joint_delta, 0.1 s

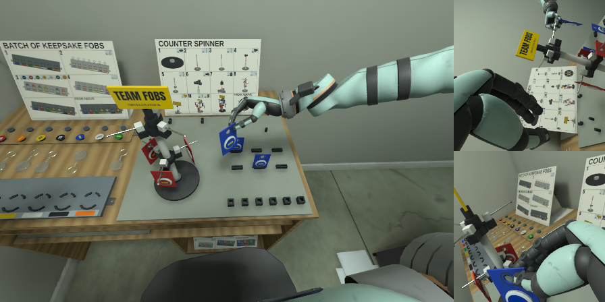R joints 108 77 -119 118 22 30 126, 407 -91 254, -44 80 -41, 88 47 -3, 0, tips 13 34 104, 19 44 105, 6 43 104. L joints -4 57 51 127 140 -94 -20, 332 365 311, 56 -20 -80, -30 85 -43, 14, tips 12 -26 105, 20 -53 106, 6 -53 105. Torso joints 291. Base. Head -10 48. Camera 109 -14 552, 60 -12 -79, -18 -98 1

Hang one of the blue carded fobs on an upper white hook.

R546422510478477545532500t501511496i499496498m499494497 L500500501500501500500500t500500500i500500500m500500500 B500500500
